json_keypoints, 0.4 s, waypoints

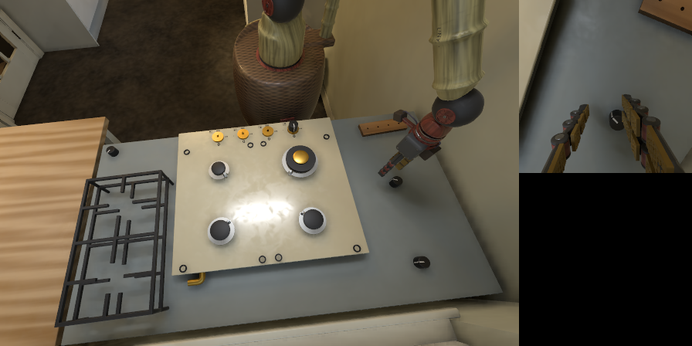R 529 250 78, -1 -1 -100, -38 93 -1, 50. Base. Camera 781 -193 747, -42 5 -91, 18 98 -4
{"arm": {"points": [530.1, 250.9, 198.0, 542.8, 216.9, 78.3, 516.2, 282.2, 77.7]}, "base": [0.0, 0.0, 0.000]}

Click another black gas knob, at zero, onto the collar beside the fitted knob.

{"arm": {"points": [559.7, 284.4, 188.0, 573.2, 251.7, 68.1, 547.6, 317.3, 68.0]}, "base": [0.4, 0.0, 0.000]}
